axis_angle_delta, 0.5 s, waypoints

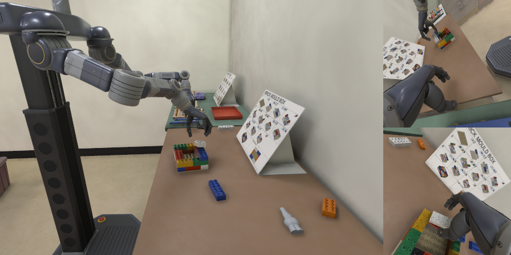R 554 -8 112, 0 -8 -100, 98 18 -2, 57, tips 14 10 124, 24 83 125, 7 83 125, -10 41 66, -22 39 60. L 482 380 108, 0 0 -100, -23 97 0, 58, tips 15 -10 125, 24 -83 126, 7 -83 125, -10 -40 66, -21 -39 59. Base. Camera 553 -962 465, -3 95 -32, 100 2 -3

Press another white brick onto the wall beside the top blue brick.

right position: 0.6 -2.0 -0.4; rotation: -0.98 0.03 0.18 12.7; gripper: 5.8; thumb: 0.0 -0.1 0.0; index: 0.0 0.0 0.0; middle: 0.0 0.0 0.0; ring: 0.0 -0.1 0.0; little: 0.0 0.0 0.0
left position: 0.0 0.0 -0.1; gripper: 5.8; thumb: 0.0 0.0 0.0; index: 0.0 0.0 0.0; middle: 0.0 0.0 0.0; ring: 0.0 0.0 0.0; little: 0.1 0.0 0.0
base: 0.0 -0.1 0.0
